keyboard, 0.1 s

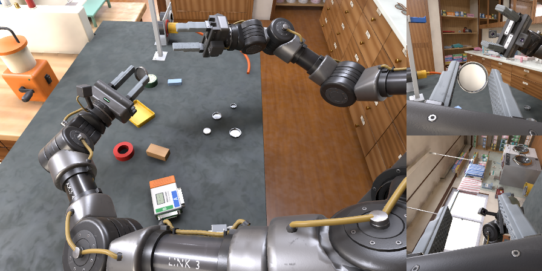R -74 364 633, -95 -17 -25, -25 92 31, 62. L -184 424 557, 58 -21 78, 81 24 -54, 39. Camera 616, -2 77 64, 100 3 0

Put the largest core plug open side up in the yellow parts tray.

L> a4 f7 w3 k4 q1 j1 x38
